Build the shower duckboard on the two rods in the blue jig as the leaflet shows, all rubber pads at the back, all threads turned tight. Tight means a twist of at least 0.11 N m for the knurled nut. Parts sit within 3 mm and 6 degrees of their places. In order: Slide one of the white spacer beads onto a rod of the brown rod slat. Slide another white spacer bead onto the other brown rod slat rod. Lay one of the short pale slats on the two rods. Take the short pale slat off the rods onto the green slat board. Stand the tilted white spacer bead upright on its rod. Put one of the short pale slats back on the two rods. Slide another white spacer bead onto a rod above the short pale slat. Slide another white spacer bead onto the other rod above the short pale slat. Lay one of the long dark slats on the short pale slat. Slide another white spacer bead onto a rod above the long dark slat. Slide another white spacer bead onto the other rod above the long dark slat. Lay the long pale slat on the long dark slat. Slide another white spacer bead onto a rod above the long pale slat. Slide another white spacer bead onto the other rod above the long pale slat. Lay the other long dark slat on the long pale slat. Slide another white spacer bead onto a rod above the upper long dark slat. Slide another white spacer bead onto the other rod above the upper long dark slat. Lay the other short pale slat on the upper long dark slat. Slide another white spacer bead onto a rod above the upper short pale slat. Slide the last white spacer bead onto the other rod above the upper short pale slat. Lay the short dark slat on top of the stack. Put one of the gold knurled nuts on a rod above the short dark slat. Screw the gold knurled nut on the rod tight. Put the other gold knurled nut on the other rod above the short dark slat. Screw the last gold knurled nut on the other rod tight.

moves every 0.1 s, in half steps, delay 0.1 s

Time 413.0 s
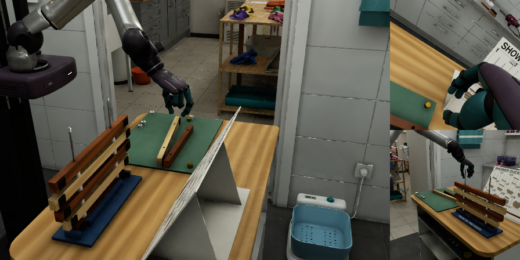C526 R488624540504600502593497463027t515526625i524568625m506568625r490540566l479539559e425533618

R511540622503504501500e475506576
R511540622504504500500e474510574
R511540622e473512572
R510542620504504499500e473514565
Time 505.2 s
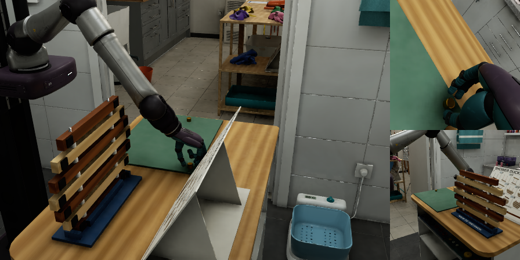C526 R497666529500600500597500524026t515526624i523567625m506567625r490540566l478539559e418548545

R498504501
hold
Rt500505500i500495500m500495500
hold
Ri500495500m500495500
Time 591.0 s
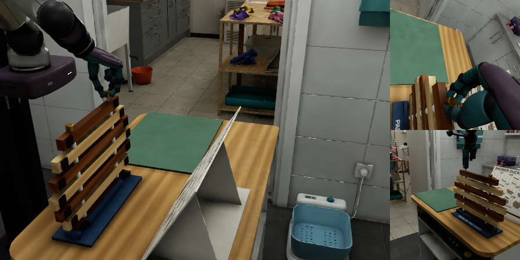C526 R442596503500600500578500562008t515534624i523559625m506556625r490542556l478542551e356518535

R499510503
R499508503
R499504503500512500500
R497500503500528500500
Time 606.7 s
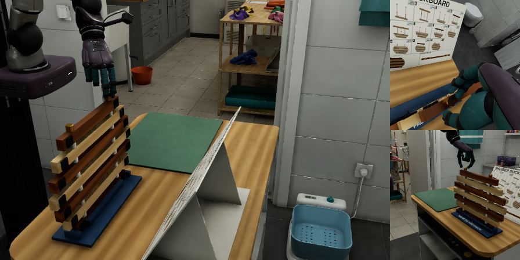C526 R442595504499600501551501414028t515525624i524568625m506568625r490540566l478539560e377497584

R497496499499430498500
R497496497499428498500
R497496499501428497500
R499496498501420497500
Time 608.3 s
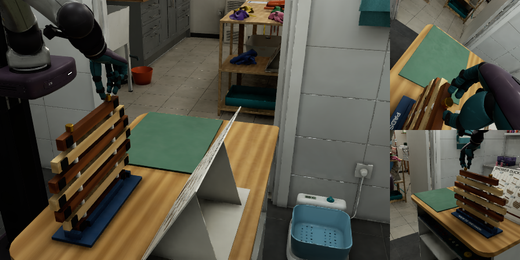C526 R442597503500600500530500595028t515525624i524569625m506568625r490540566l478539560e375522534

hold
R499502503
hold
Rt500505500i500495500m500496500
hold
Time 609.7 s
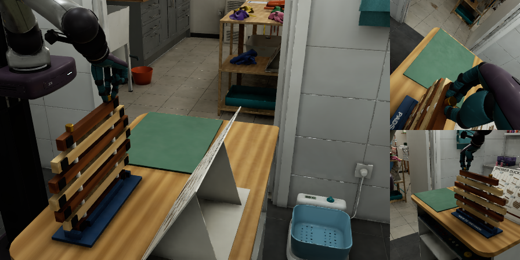C526 R442598503500600500530500596010t515534625i524560626m506559625r490540565l479539559e376523533

R498498501500516500500t501511497i499493498m500495498r500500497l501500497
R499498503500534500500t500510497r500500497l501501497
R497498503499556498500
R497498503499574498500t501509497r500500497l500500498
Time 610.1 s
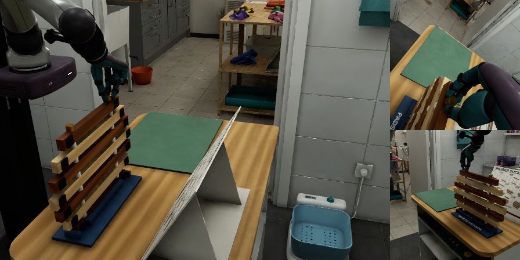C526 R442598503499600500542500591009t514535624i524559626m506559625r490540561l479539555e373520535

R497498503500590500500t503510497r500501497l500500498
R497498503500602500500t504512496i498493498m499494498l500500498
R497498503498606501500t504513496r500501498l500501498
R495498504498608501500t504514495i498492497r500501498
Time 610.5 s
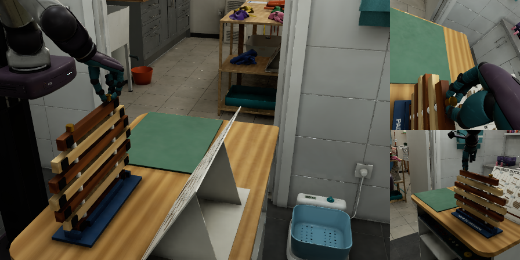C526 R442598503499600501589500546008t514535624i524559626m506558625r490541558l479540553e366509546

R497498503497608499500l500501499
R497498503497608499500l500501499
R498500505497608499500r499501499
R498500505498602501500
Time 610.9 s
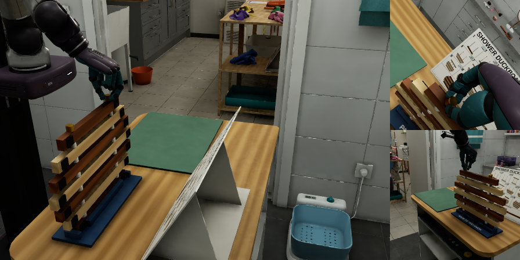C526 R442598503499600500599501488008t515535624i524558625m505558625r490541557l478541552e365500563

R500498504500588500500
R499498503500574500500
R499500503498568501500
R500498504498564501500
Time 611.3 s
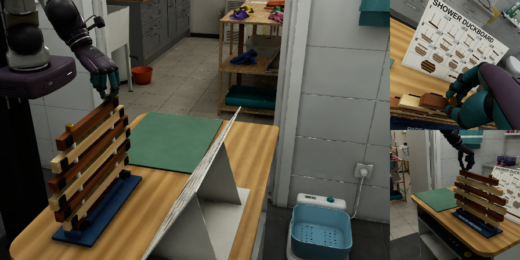C526 R441598504500600501578501438008t515535624i524558625m505558625r490542556l478541551e372497576

R501498504498564501500e551500556
R501500502500564500500
R501500502499570503500
R499500503499578503500
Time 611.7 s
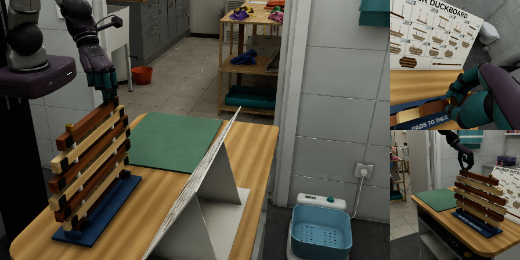C526 R442598504501600501542501409008t515535624i524559625m505558625r490542556l478541551e381498585

R501498502499588503500
R501498502499596503500
R501498502499604503500
R501498502499608503500
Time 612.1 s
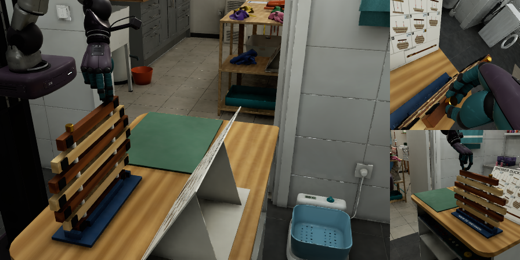C526 R442598504501600501493501400008t515535624i524559625m505558625r490542556l478541551e397504595

R501498502499608503500
R501498502501608502500
R501498502501606502500
R500498500503598501500
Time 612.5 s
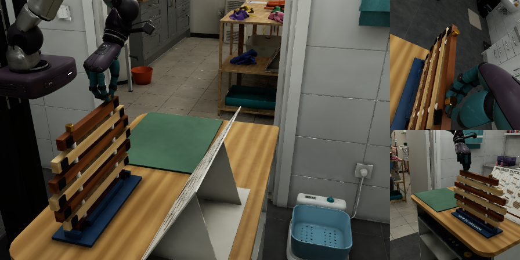C526 R442598504501600499426500433008t515535624i524559625m505558625r490542556l478541551e414516595

R500498500503584503500
R498498501503564501500
R498498501503546501500
Rt503512496i498491497r500501499
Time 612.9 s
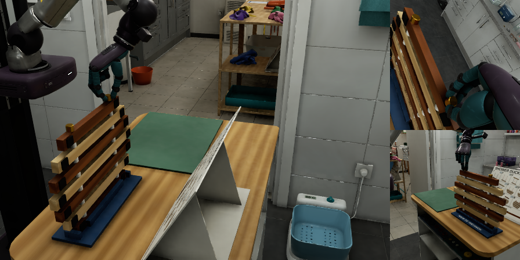C526 R443598504500600499405500468008t515535624i524559625m505558625r490542556l478541551e422525588

Rt503509498i498493498m501497499l500501499
R499498503502502499500
hold
Ri498492497
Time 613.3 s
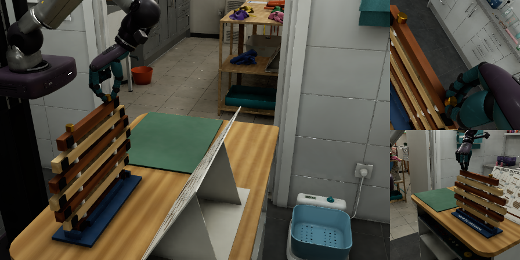C526 R443598504500600500403500475009t516535624i524559626m506558626r490543555l478542550e423526587

hold
hold
Rt502511496i498491497m499496498
hold
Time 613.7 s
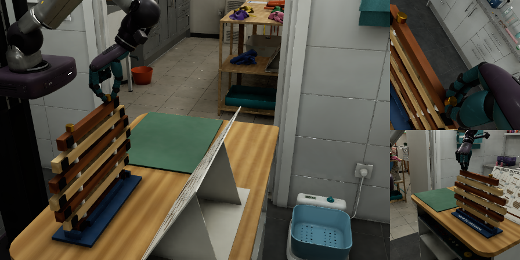C526 R443598504500600500403500475009t516535624i524559626m507558626r490543555l478542550e423526587

Rt501506498i499495498m500498499
Rt500501500i500499500m501500500
Rt500498500i500502500m501502500
Rt500496500i500504500m500504500
Rt500491500i500508500m500510500r500499502l500499501
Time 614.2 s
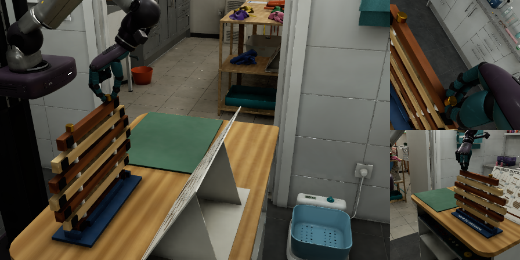C526 R443598504500600500403500475013t516533624i524562626m507560626r490543555l478542550e423526587

Ri500509499m500511499r500498504l500499503
Ri499506499m500507500r500498507l501498506
Ri499501500m500501500l501499503
Rl501498505
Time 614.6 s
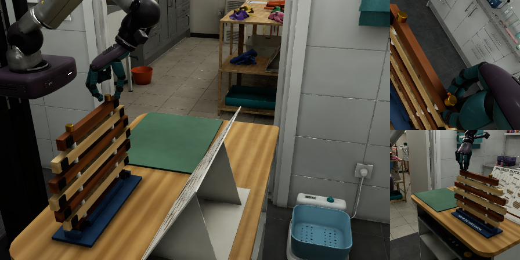C526 R443598504500600500403500475029t515525624i523570625m507569625r490541562l478540555e423526587

Rr500500502
R497494499500494500500r500500502
R497482499500478500500r500500502l500500502
R496476501500452500500r500500502
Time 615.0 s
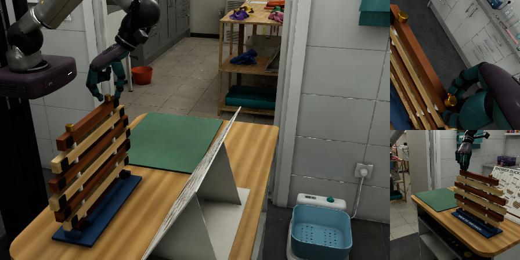C526 R443596504500600500406500467028t515525624i523569626m507569625r490541565l478539559e422525588

R496480501500420500500e444438544
R496490501500394500500
R496498501500380500500l501500500
R496500501499376498500
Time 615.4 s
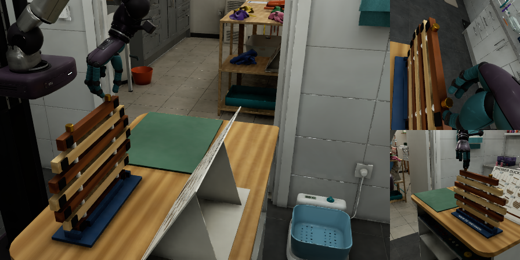C526 R442595504500600501437501423028t515525624i523569626m507569625r490541566l478539559e410512595

R496500501499376498500
R496500501499380498500
R496500501499386498500
R498500501499394498500
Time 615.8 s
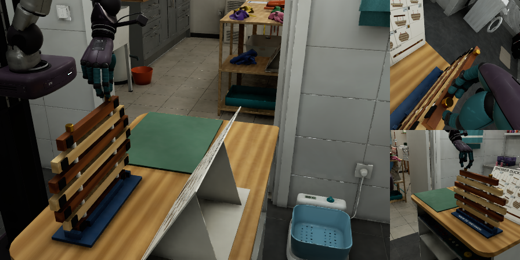C526 R442595504499600502507502400028t515525624i523569626m507569625r490541566l479539559e390501593

R497498499499408498500
R497496497499422498500
R497496497499428498500
R497496499499430496500
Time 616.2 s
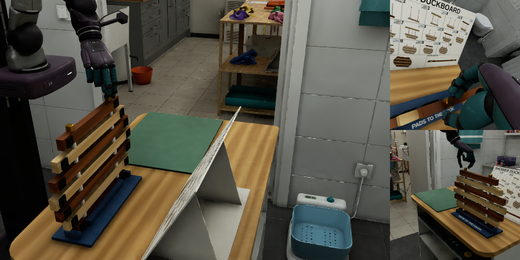C526 R442595504498600501557502418028t515525624i523569626m507569625r490541566l479539559e377497583

R497496499499430496500
R497496499499428498500
R499496498501424497500
R499496498501412497500
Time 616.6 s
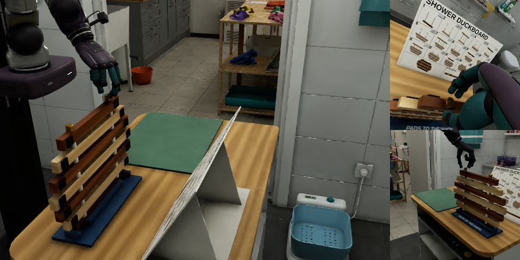C526 R442595504498600500587501451028t515525624i523569626m507569625r490541566l479539559e368497573

R499498498503396497500
R499498498503384497500
R500498496503380497500
R499498496503378497500
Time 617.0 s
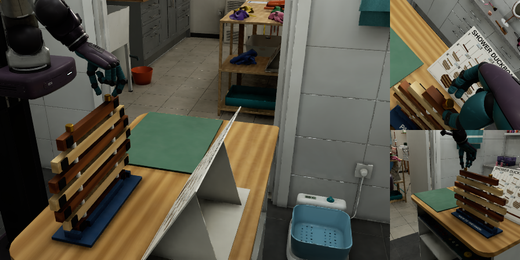C526 R442595504499600499596501527028t515525624i523569626m507569625r490541566l479539559e366503556

R499498498502376499500
R497498499502376499500
R500500500502380499500
R498504501503402501500
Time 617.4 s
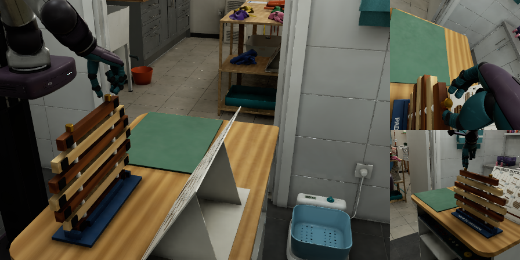C526 R442595503500600499559501581028t515525624i523569626m507569625r490541566l479539559e371516540

R498510501503430501500
R496514501503460501500
R499516503
R499512503
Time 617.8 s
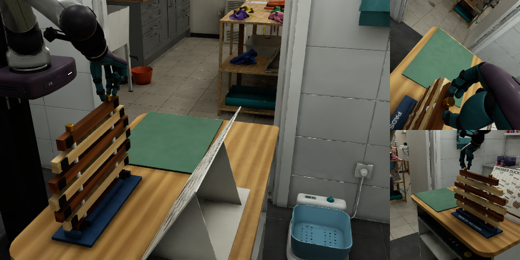C526 R442597503500600500529500596028t515525624i523569626m507569625r490541566l479539559e376522534

hold
hold
Rt500505500i500494500m500495500
hold
